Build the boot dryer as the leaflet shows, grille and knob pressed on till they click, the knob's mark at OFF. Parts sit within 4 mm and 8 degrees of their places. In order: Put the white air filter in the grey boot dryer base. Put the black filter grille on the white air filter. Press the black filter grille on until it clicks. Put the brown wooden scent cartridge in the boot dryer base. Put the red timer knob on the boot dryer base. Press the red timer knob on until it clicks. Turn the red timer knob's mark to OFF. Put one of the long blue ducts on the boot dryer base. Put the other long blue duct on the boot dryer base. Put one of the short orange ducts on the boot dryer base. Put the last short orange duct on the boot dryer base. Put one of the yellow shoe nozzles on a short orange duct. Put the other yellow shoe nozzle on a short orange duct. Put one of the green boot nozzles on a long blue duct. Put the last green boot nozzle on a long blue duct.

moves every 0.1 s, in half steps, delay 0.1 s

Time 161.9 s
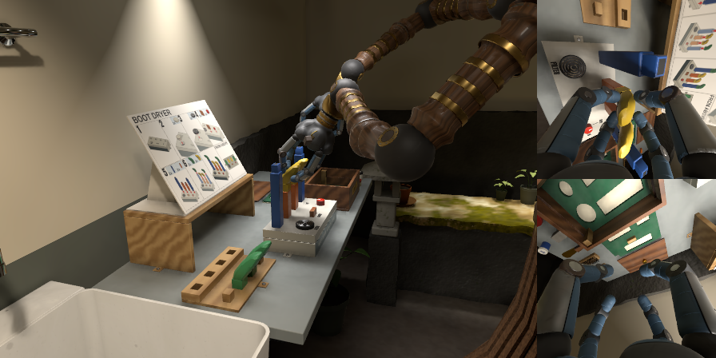C516 R543567654455584531412452502070t500455678i545500679m500544679r455500679e657457674 L516578554448583519421461453043t500533679i531501679m501470678r468501679e565539439

hold
L507492496
L516476492
L526460485
L530452476
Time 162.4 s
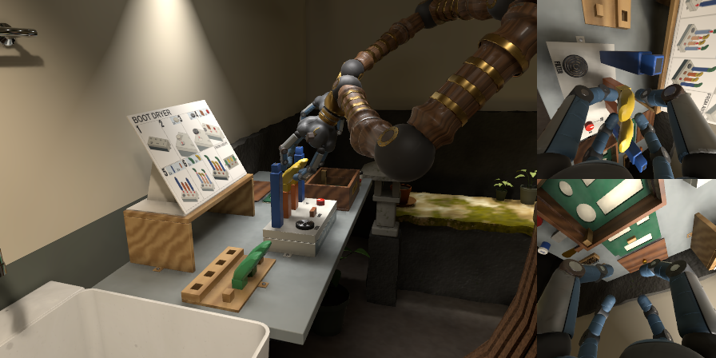C516 R543567654455584531412452502070t500455678i545500679m500544679r455500679e657457674 L518575554447583519421461453050t500535679i534501679m500466679r465500679e565539439

L528458458t500501500i501499500m500498501r499500500
L520472432
L511486410m500499500
L504494400i501500500
L499502398
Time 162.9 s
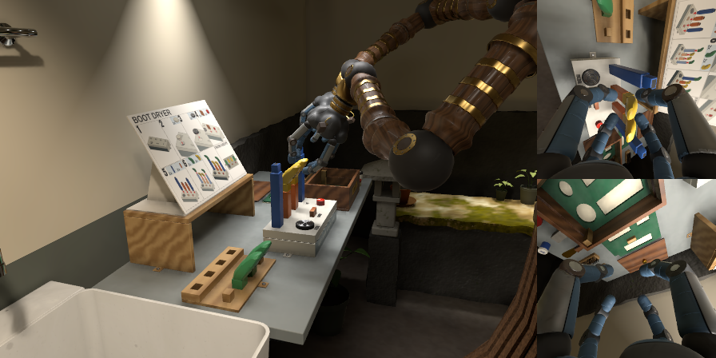C516 R543567654455584531412452502070t500455678i545500679m500545679r455500679e657457674 L523567537447583520421460453052t500536679i535500679m500465679r464500679e569540427

L489516402
L480532406
L471544414500500500500
L465552423
L460558431
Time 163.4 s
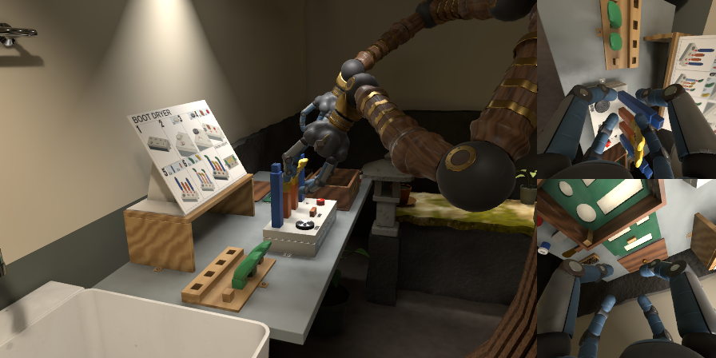C516 R543567654455584531412452502070t500455678i545500679m500544679r455500679e657457674 L518575512447582520421460453052t500536679i536500679m500465679r464500679e581541402

L459562436
L455566441
L454568444
L455568448499500503500
L459560455
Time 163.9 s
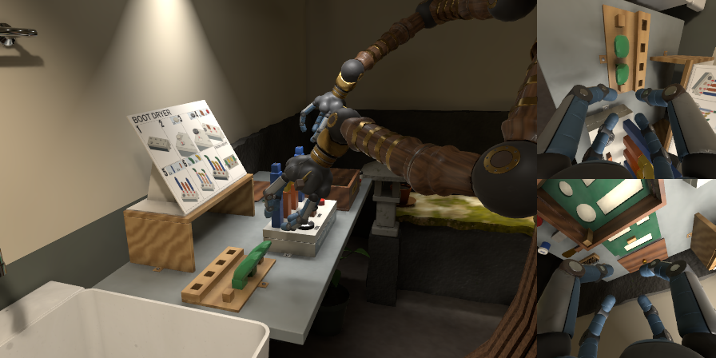C516 R543567654455584531412452502070t500455678i545500679m500545679r455500679e657457674 L505593496447583519421460453052t500536679i536500679m500465679r464500679e589539389

L469544463
L481528474e506504498
L492512488
L501502497
hold
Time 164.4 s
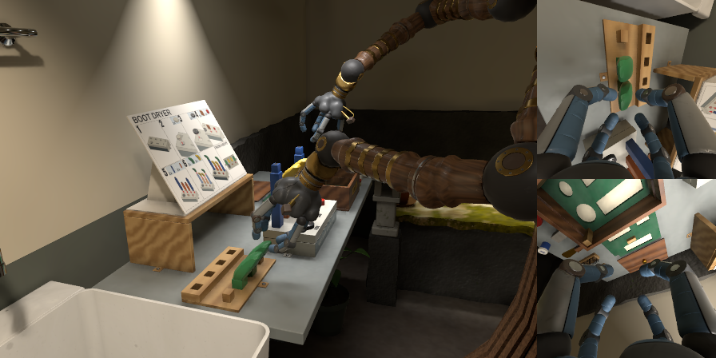C516 R543567654455584531412452502070t500455678i545500679m500544679r455500679e657457674 L498602489446582519421459454052t500536679i536500679m500465679r464500679e592539387

hold
L493512504500498500500
L485528507
L482534509500498500500
L482532509501496502500
L484528508
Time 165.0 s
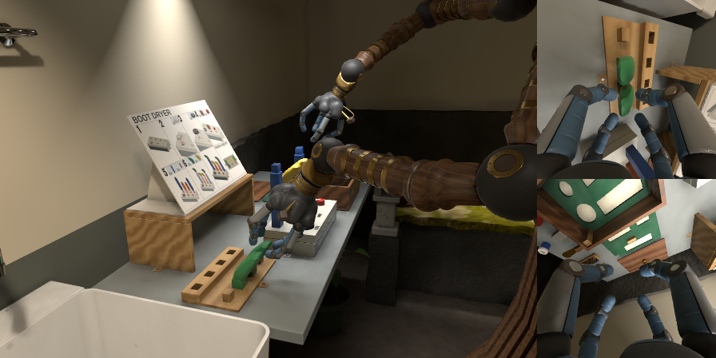C516 R543567654455584531412452502070t500455678i545500679m500545679r455500679e657457674 L496608491446582518422460453052t500536679i536500679m500465679r464500679e590540390

L487522506
L489518502
L491516501
L496508500
L499502498
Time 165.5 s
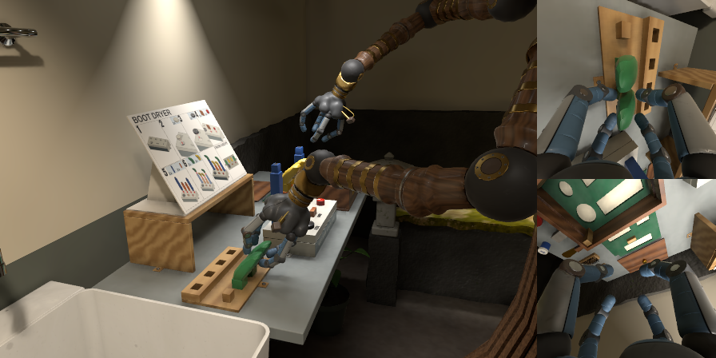C516 R543567654455584531412452502070t500455678i545500679m500544679r455500679e657457674 L491614493446582518423459452052t500536679i536500679m500465679r464500679e589542394

hold
Lt500494500i494500500m500505500r506500500
hold
Lt500494500r506500500
Lt500494499i494500499m500505500r506500499
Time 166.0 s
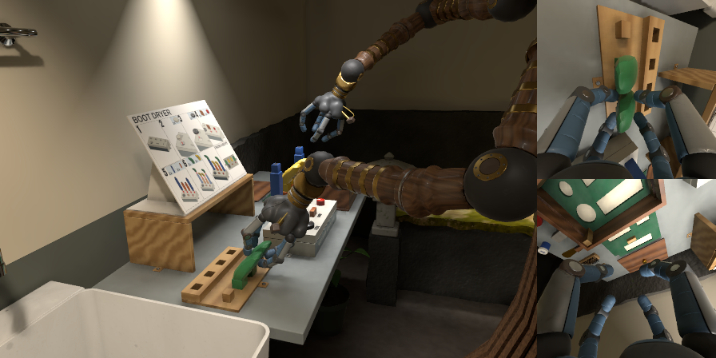C516 R543567654455584531412452502070t500455678i545500679m500545679r455500679e657457674 L491615493446582518423459451043t500531679i531500679m500468679r469500679e588542395

Lt500494499i494500499m500505500r506500499
Lt500497500i495500500m500505500r503500500
Lt500499499i499500499m500501499r502500499
Lt500494496i491500495m500509495r510500495
Lt500487493i483501491m500517491r519500490
Lt500484492i478501488m500521489r523500488
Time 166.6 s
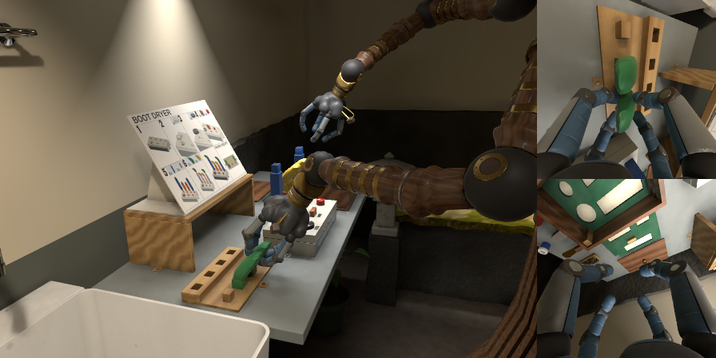C516 R543567654455584531412452502070t500455678i545500679m500544679r455500679e657457674 L491615493445582518423459451035t500527678i528499678m500472678r472500679e588542395

Li479501489m499520490
Lt500486493r521499489
hold
Li479502489m498519490
hold
L503484498
L503462498
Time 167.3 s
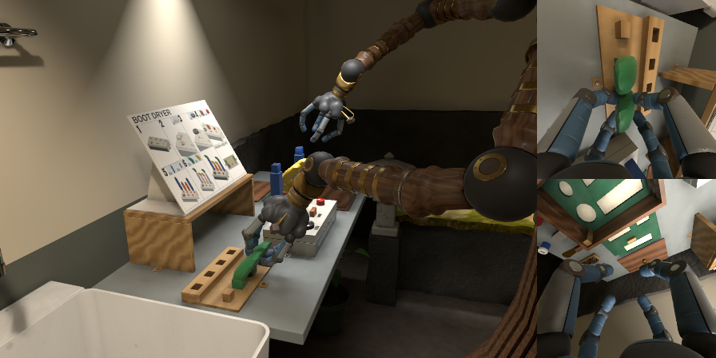C516 R543567654455584531412452502070t500455678i545500679m500545679r455500679e657457674 L491615493445582518423459452033t500526678i527499678m501474678r473501678e588542395

L507446500
L518440505
L535436518t500488494i481503490m498517491r519498490
L557434530501500497500t500490495i483503492m498514493r517498492e499504506
L573432539t500488494i481503490m498516492r519497490e500508512
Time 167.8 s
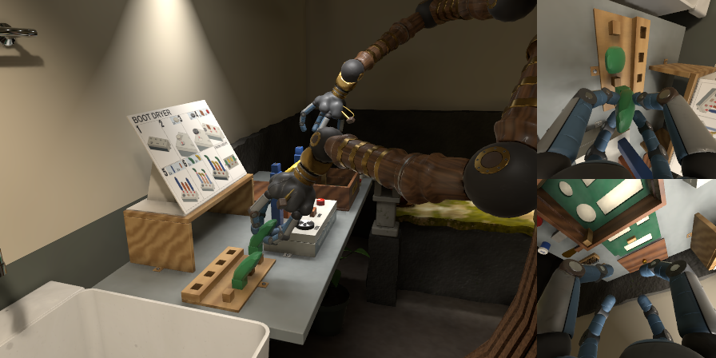C516 R543567654455584531412452502070t500455678i545500679m500545679r455500679e657457674 L497599496446582518423459451033t500526678i527499678m501474678r473501678e587539392

L576432544t500486493i479503489m498519490r521497489e495508518
L575434547i479504489e488508526
L574434548e482508535
L570434553497502499500e474510545
L565436560
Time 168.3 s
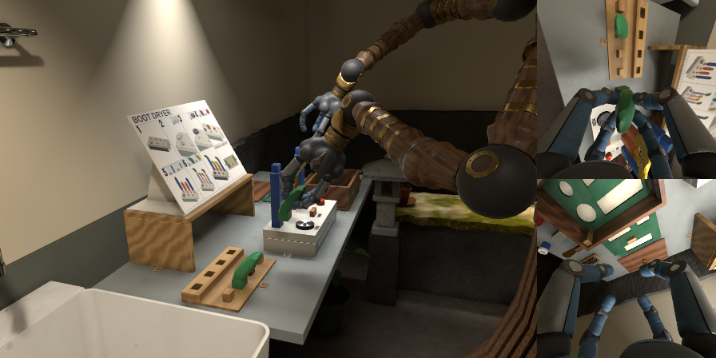C516 R543567654455584531412452502070t500455678i545500679m500545679r455500679e657457674 L517580508446582518422460451032t500526678i527499678m501474678r473501678e586542396

L558436567499500498500
L555438574
L548440578
L542444580
L536448582500502500500
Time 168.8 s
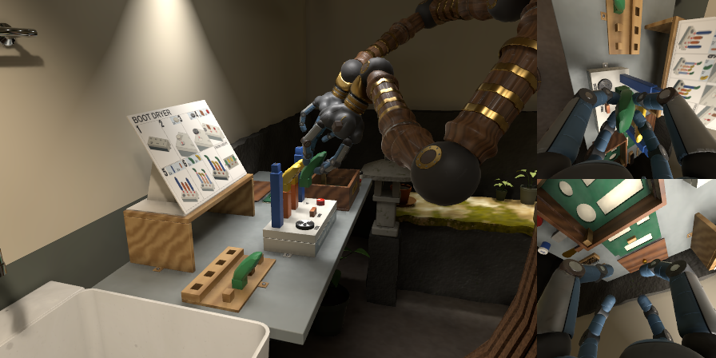C516 R543567655455584531412452502070t500455678i545500679m500545679r455500679e657457674 L532563529447583518422460452032t500526678i527499678m501474678r473501678e575544417

L529452581i479505489m497518491r521497489e435462592
L521456584e431448592
L514458591502500499500e446454601
L508460597501502497500t500487493r520496489e462462608
L498466601t500491496i485505493m497512495r514496493e472460604
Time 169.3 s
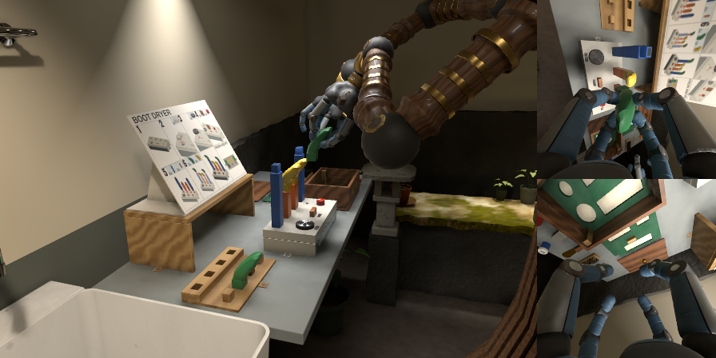C516 R543567654455584531412452502070t500455678i545500679m500545679r455500679e657457674 L538551554448584517421461453032t500526678i527499678m501474678r473501678e560534444

L490472602t500490495i483505492m497514494r516496492
L480478601t500488494i481505490m497516492r518497490
L475484597t500486493i478505488m497519490r521497489
L474490593
L476500577501502502500
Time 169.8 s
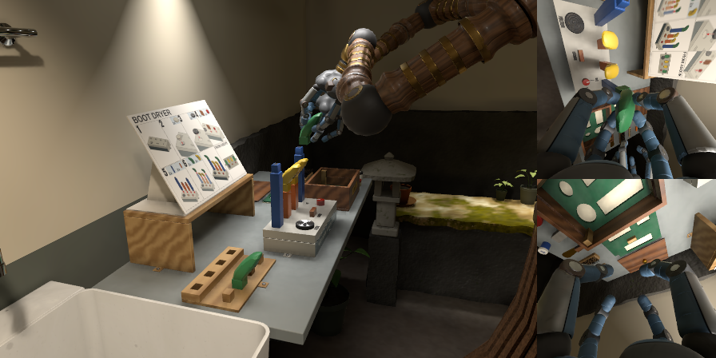C516 R543567655455584531412452502070t500455678i545500679m500545679r455500679e657457674 L533545583449584517420461454033t500526678i527499678m501474678r473501678e554523472

L486516545
L494524516503502501500
hold
L498504494t500489495i482506491m496514493r517496492
Lt500491496i485506493m496512495r514496493
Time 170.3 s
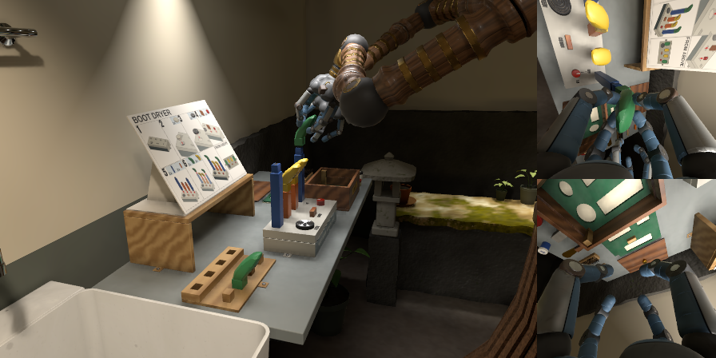C516 R543567654455584531412452502070t500455678i545500679m500545679r455500679e657457674 L530549592449584517420461454032t500526678i527499678m501474678r473501678e555520481

hold
L501498497
Li484506492
hold
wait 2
L502504496
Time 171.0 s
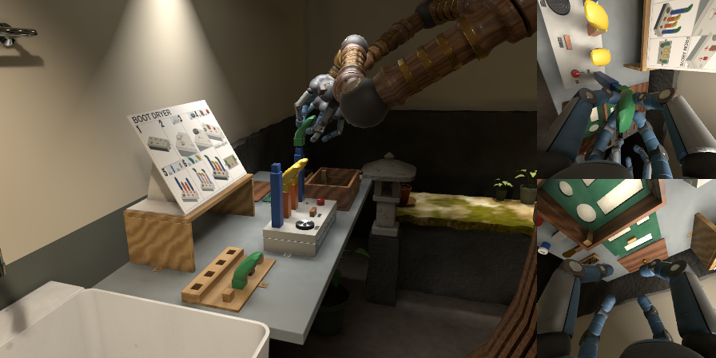C516 R543567654455584531412452502070t500455678i545500679m500544679r455500679e657457674 L530549592449584518420461454033t500526678i527500678m501474678r473501678e555520480

L501508494
L500508496
L501508497
L502510496
L502510496
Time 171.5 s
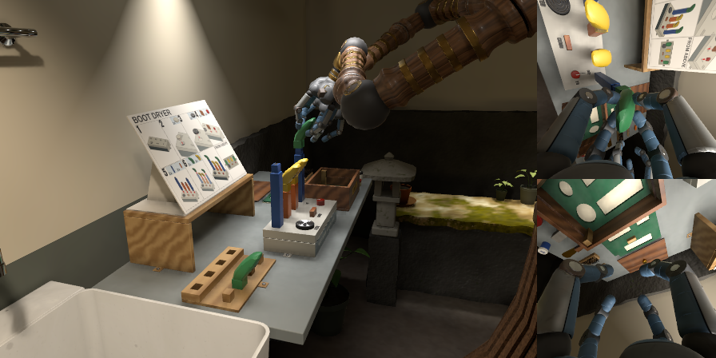C516 R543567654455584531412452502070t500455678i545500679m500545679r455500679e657457674 L530551592449584518420461454033t500526678i527500678m501474678r473501678e555521480

L502510496
L502510496
L502510496
L502508496t501490495i484507492m495512494
L501508497
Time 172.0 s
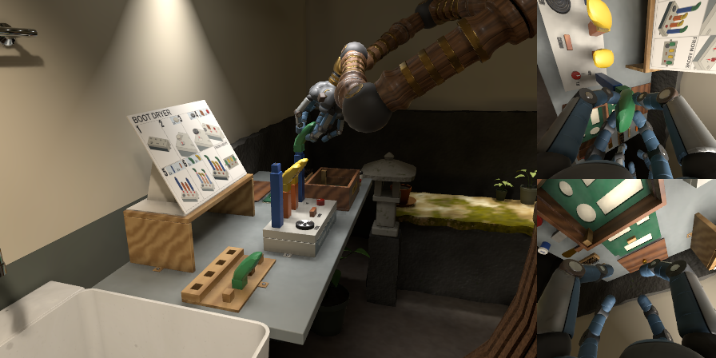C516 R543567654455584531412452502070t500455678i545500679m500544679r455500679e657457674 L530555592449584518420461454033t500526678i527500678m501474678r473501678e556523479

L501508497
L502506496
hold
hold
hold
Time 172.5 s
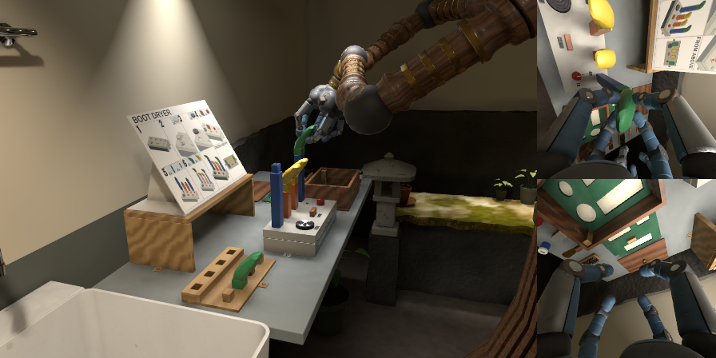C516 R543567654455584531412452502070t500455678i545500679m500545679r455500679e657457674 L530557592449584518420461454033t500526678i527500678m501474678r473501678e557524478

Lt501494497i489504495m496508497r510497496
Lt500498499i497501499m499502499r502499499
Lt500501500i501500500m500499500r499500500
Lt500501500i501500500m500499500r499500500
Lt500502500i502501500m500498500r498500500
Lt500503500i502501500m500498500r498500500
Lt500508500i507501500m499493500r493499500
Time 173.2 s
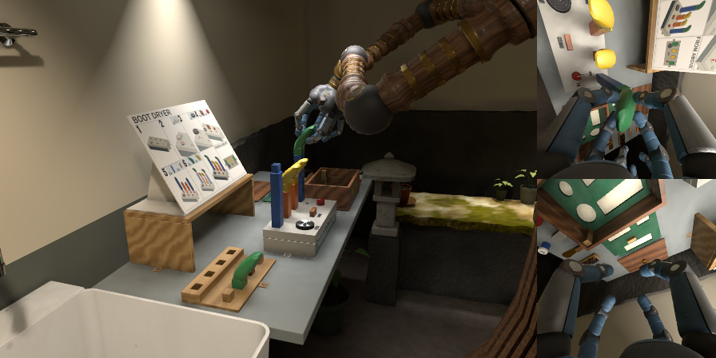C516 R543567654455584531412452502070t500455678i545500679m500544679r455500679e657457674 L530557592449584518420461454038t500529679i530499679m501472678r471501679e557524478

Lt500513500i512501500m499489500r489499500
Lt500510500i510500500m499490500
Lt500505500i506500500
hold
Lm500498500
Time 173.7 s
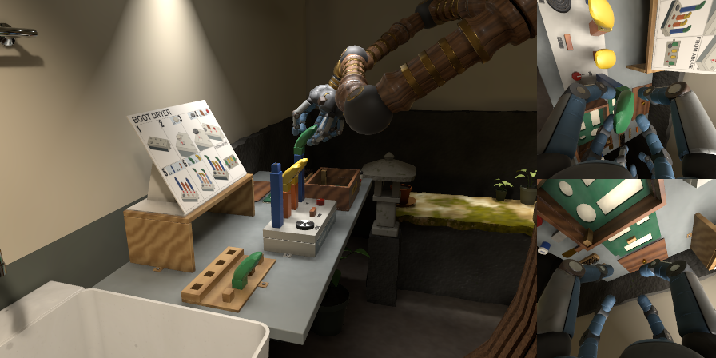C516 R543567654455584531412452502070t500455678i545500679m500544679r455500679e657457674 L530557592449584518420461454061t500541679i541500679m500460678r460500679e557524478

L505492497
L516472492
L529454486
L535446477
L534452464t500497500i496500500m500503500r504500500
L526472433t500495500i495500500m500504500
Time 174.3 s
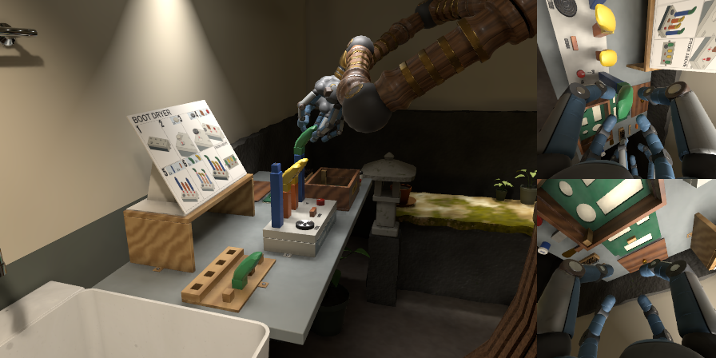C516 R543567654455584531412452502070t500455678i545500679m500545679r455500679e657457674 L535548589449584518420461454062t500541679i541500679m500459678r460500679e556522478

L513496406r504500500
L494518394500498500500t500499500m500501500e501532409
L479532394t500495498i492500497m500507498r509500497
L473540399t500499500i499500500m500502500r501500500
L469546404498500501500t500496499i494500498m500506498r506500498
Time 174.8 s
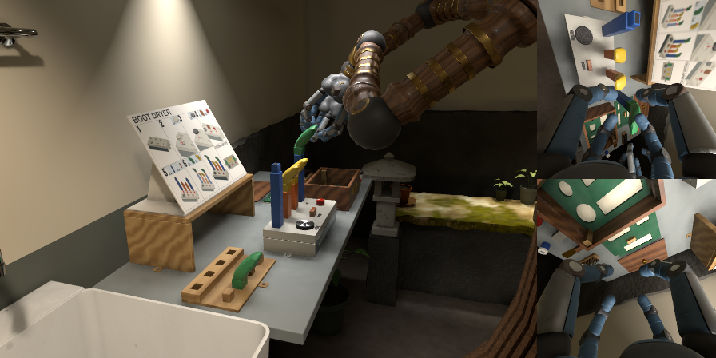C516 R543567654455584531412452501070t500455678i545500679m500545679r455500679e657457674 L535550563449584519420461454050t500535678i533500678m500465678r467500678e558532452

L467546405t500502501i503500501m500498501r496500501
L467544405i503500501r497500501
L467546405
L467546405500498500500
L467546405
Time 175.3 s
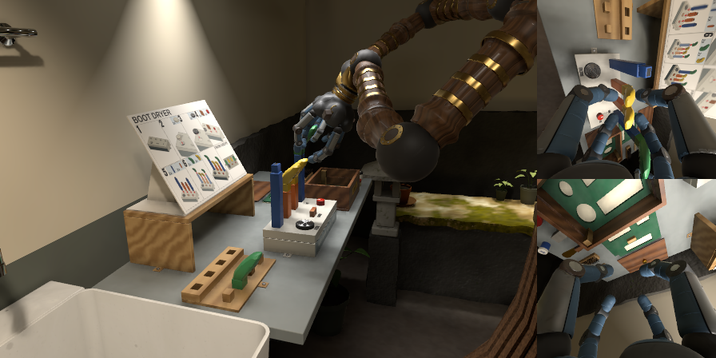C516 R543567654455584531412452502070t500455678i545500679m500544679r455500679e657457674 L526561540448583519420461454051t500535678i535500678m500465678r465500678e565538429

L465544406500500500500
L465544406
L467544405500500500500
L467544405
L465546406
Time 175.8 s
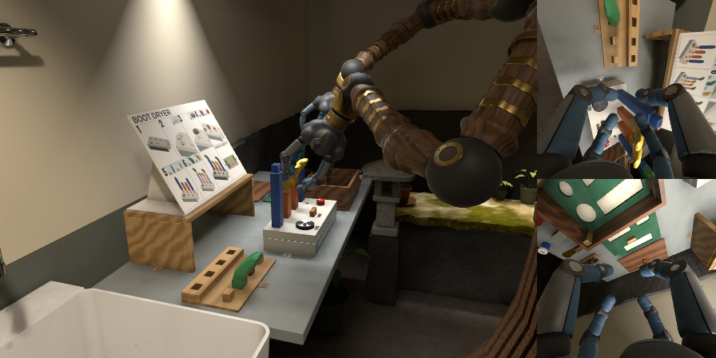C516 R543567654455584531412452502070t500455678i545500679m500544679r455500679e657457674 L517574514447583519421460454052t500536679i535500679m500464678r465500679e579540402

L464546407501500502500
L462548408
L460550412
L456552417
L451556424
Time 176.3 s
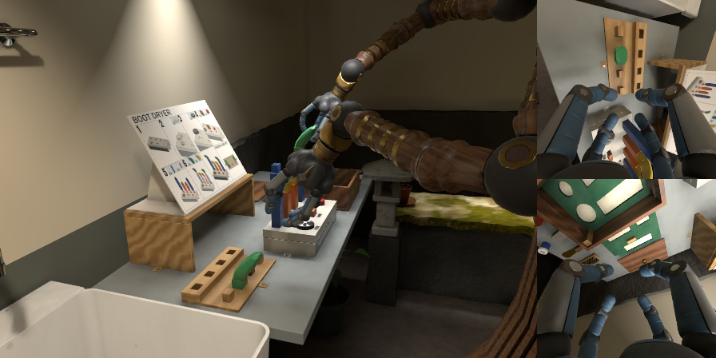C516 R543567654455584531412452502070t500455678i545500679m500545679r455500679e657457674 L506588489447582519421460454052t500536679i535500679m500464678r465500679e591535383

L451556434501498502500
L460546452e508500495
L472532471e500502504
L487514487e496502505
Le495502503
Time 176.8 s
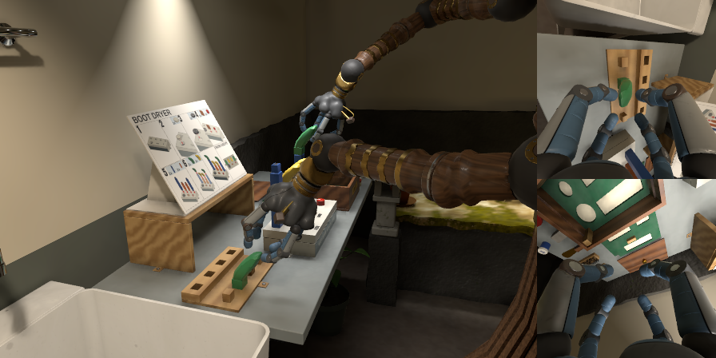C516 R543567654455584531412452502070t500455678i545500679m500545679r455500679e657457674 L493602474446582520422460453052t500536679i535500679m500464678r465500679e595533378

hold
hold
hold
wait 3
L501498502
hold
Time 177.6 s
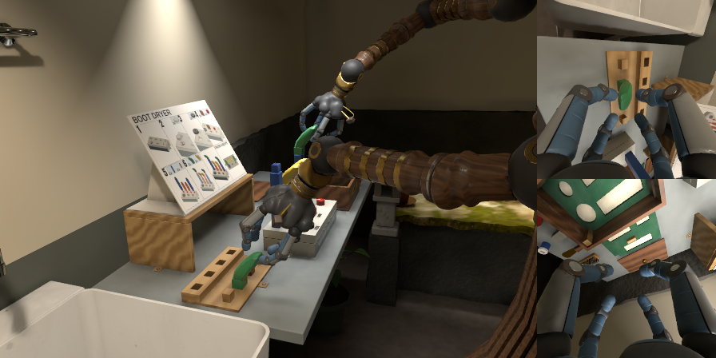C516 R543567654455584531412452502070t500455678i545500679m500545679r455500679e657457674 L493602474446582519422460453052t500536679i535500679m500464678r465500679e595533378

L502500499
hold
hold
L494512502
L487526506
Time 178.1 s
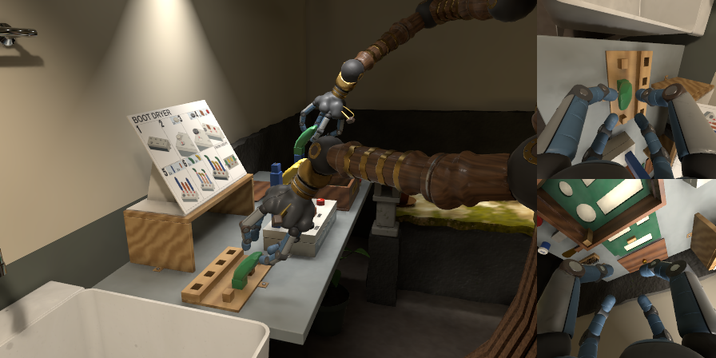C516 R543567654455584531412452502070t500455678i545500679m500545679r455500679e657457674 L493602474446582519422460453052t500536679i535500679m500464678r465500679e595533378

L484534508
L481534507
L483528506
L486522504
L489520502
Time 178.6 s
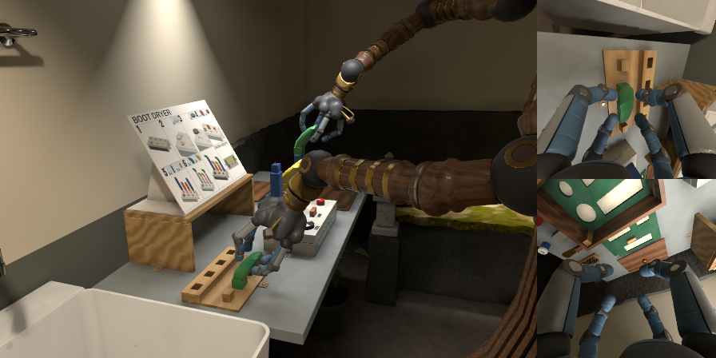C516 R543567654455584531412452502070t500455678i545500679m500544679r455500679e657457674 L487612477446582519422460453052t500536679i535500679m500464678r465500679e591536384

L492516503
L496508500
hold
hold
Lt500498500i498500500m500502500r502500500
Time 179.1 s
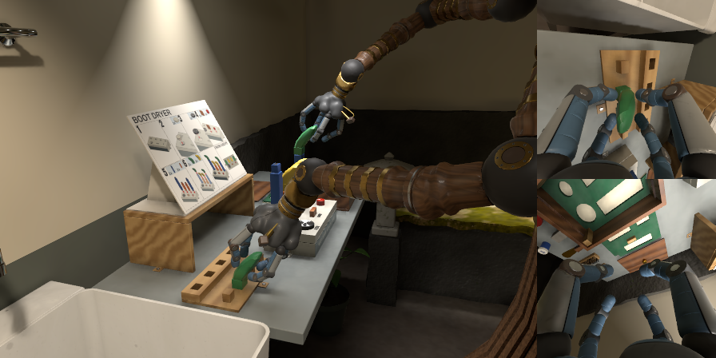C516 R543567654455584531412452502070t500455678i545500679m500544679r455500679e657457674 L486615477446582519422460453052t500536679i535500679m500464678r465500679e590536385

Lt500496500i495500500m500504500r505500500
Lt500496500
Lt500496500i495500500m500504500r505500500
Lt500496500i495500500m500504500r505500500
Lt500496500i495500500m500504500r505500500
Lt500496500i495500500m500504500r500499500
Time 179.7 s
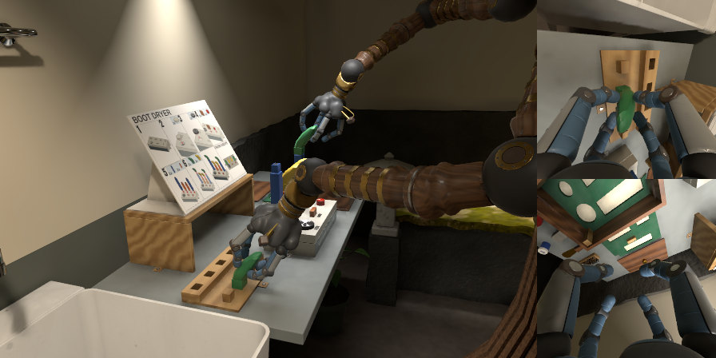C516 R543567654455584531412452502070t500455678i545500679m500544679r455500679e657457674 L486615477446582519422460453041t500530679i529500679m500470679r470500679e590536385

Lt500496500i500500499m500504500r499500499
L502500499t500501500i500500499m500501500
Lt500495498i491500496m500507497r512500496
Lt500490494i482500492m499515492r520500492
Lt500484492i476500488m499521489r524500489
hold
Lt500487493i478502489r522499489
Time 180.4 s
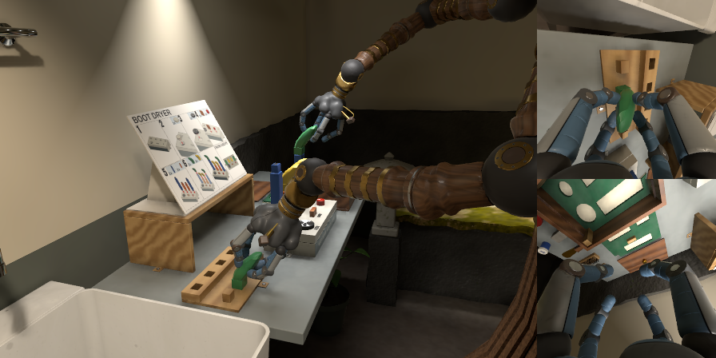C516 R543567654455584531412452502070t500455678i545500679m500545679r455500679e657457674 L486615477446582519422459453033t500526678i527499678m501474678r472501679e590537385

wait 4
L502498496
hold
Li479504489r522498488
hold
hold
L502474496
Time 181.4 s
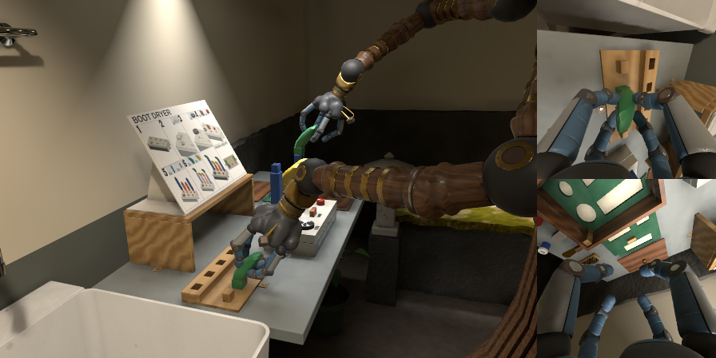C516 R543567654455584531412452502070t500455678i545500679m500545679r455500679e657457674 L486615477446582520422460453032t500526678i526499678m501474678r473501678e590536385

L503450498e491488494
L504436500e488484493
L505430504
L508416512499500498500i479505489m497518491r522497489
L510402520
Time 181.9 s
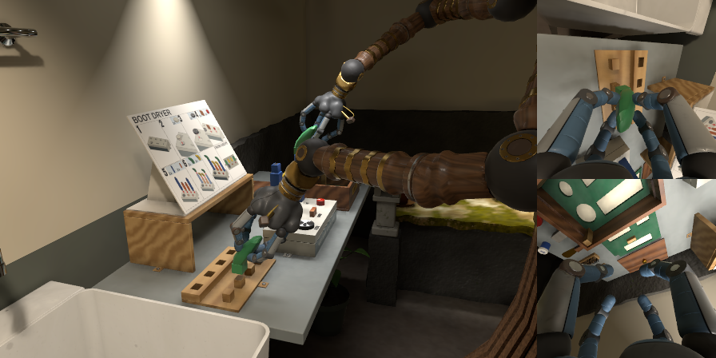C516 R543567654455584531412452501070t500455678i545500679m500544679r455500679e657457674 L486602477446582519422459453032t500526678i526499678m501474678r473501678e589533382

L512394523
L513392525499500498500
L515392526
L516396532501502497500
L520402542i479506489
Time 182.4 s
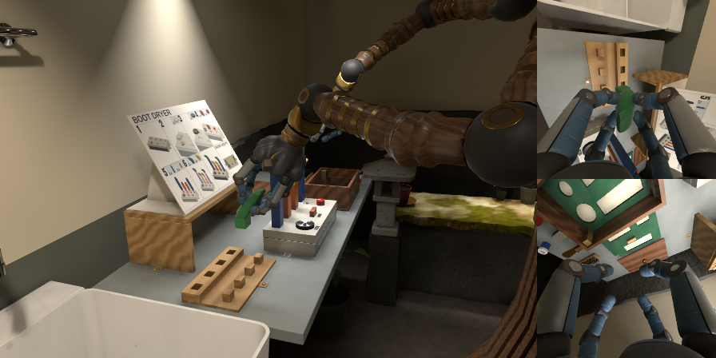C516 R543567654455584531412452502070t500455678i545500679m500545679r455500679e657457674 L489573484447583518421460453032t500526678i526499678m501474678r473501678e579523380

L525408553499500498500
L530420569
L533434581499502498500
L537454590
L540468595
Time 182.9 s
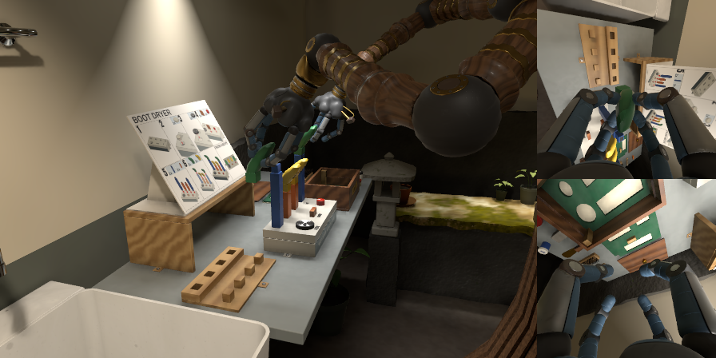C516 R543567654455584531412452502070t500455678i545500679m500544679r455500679e657457674 L496550500449584518420461454032t500526678i526500678m501474678r473501678e564515390

L540478598
L540484598
L539492594t501487493i479507489r523496488
L536500582
L524514551
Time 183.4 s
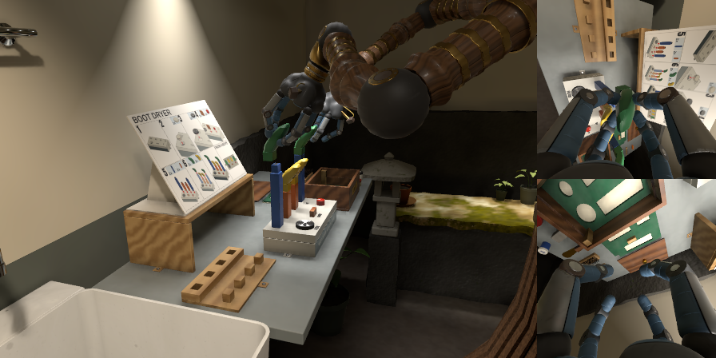C516 R543567655455584531412452502070t500455678i545500679m500545679r455500679e657457674 L507545528449584518420461454032t500526678i526500678m501474678r473501678e550513415

L511524521
L504518502
Lt501487493i479507489m495517491
hold
hold
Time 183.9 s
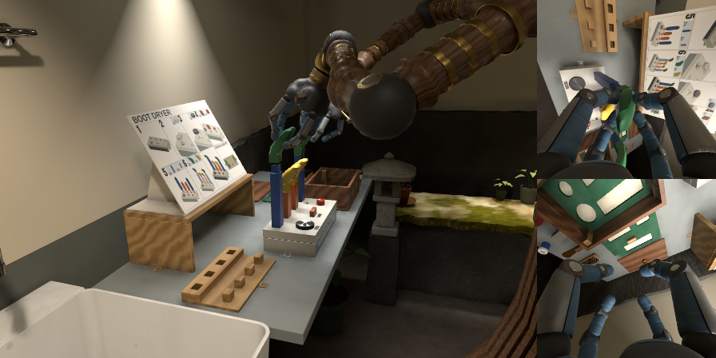C516 R543567654455584531412452501070t500455678i545500679m500544679r455500679e657457674 L510549535449584518420461454032t500526678i527500678m502474678r473501678e549515421

hold
L503502498
L502506496
L502508496
L502510496
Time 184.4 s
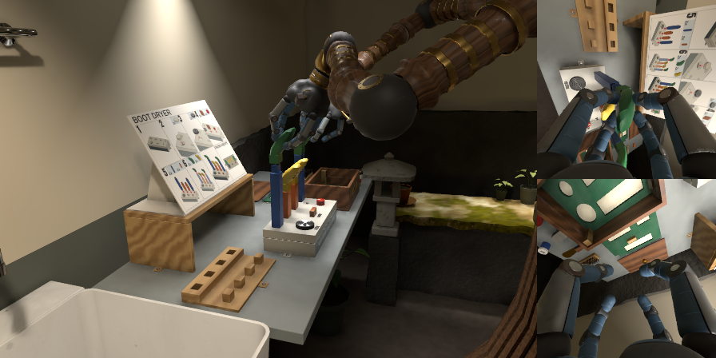C516 R543567655455584531412452502070t500455678i545500679m500545679r455500679e657457674 L510549536449584518420461454032t500526678i527500678m502474678r473501678e550516421

L502510499
L502508499
L502508496
L502510496t501487493i479508489
L502510496
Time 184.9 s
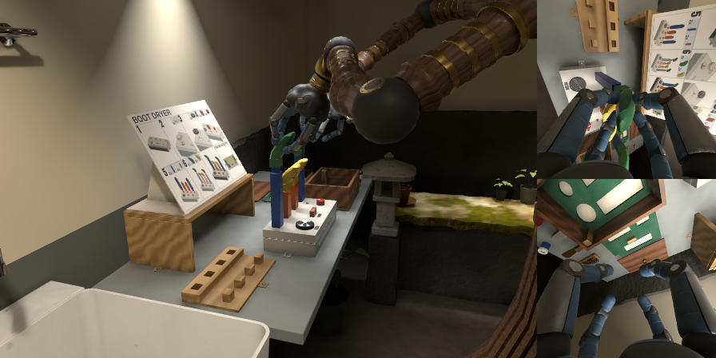C516 R543567654455584531412452502070t500455678i545500679m500545679r455500679e657457674 L510552536449584519420461454032t500526678i527500678m502474678r473501678e551517421

L502510496
L501510497t501487493i479508489
L501508497t501486493m494517491
L502508496t501486493
L503506498t501486493
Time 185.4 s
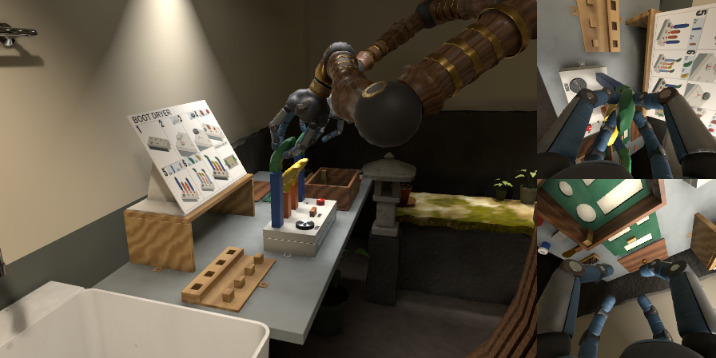C516 R543567654455584531412452502070t500455678i545500679m500544679r455500679e657457674 L510556536449584518420461454032t500526678i527500679m502474678r473501678e552518420

Lt501487493i479509489
Lt501487493
Lt501486493
L501500497t501487494i480506490m496516492r522497489
Lt501494497i490504496m497508496r511498495
Lt500501500i500500501m499500500r500500501
Li501500500m500499500r499500500
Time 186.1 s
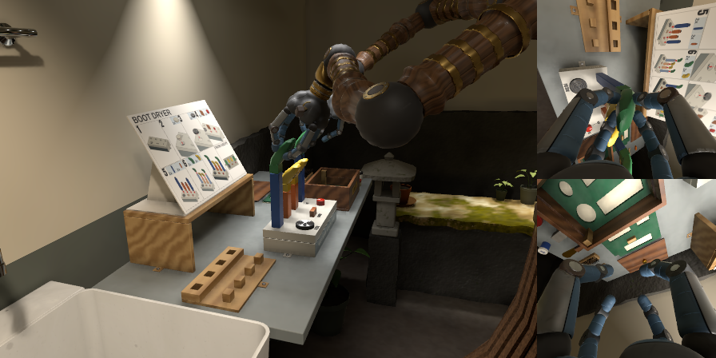C516 R543567654455584531412452502070t500455678i545500679m500544679r455500679e657457674 L510557536449584518420461454033t500527678i527500679m502474678r473501678e552519420

Lt500501500i502500500m500498500r498500500
Lt500502500i502501499m500498500r498499499
Lt500503500i503501500m499497500r497499500
Lt500510500i511501499m499490500r491499500
Lt500512500i512500500m499488501r490499500
Lt500509500i509500500m499490501r491499500
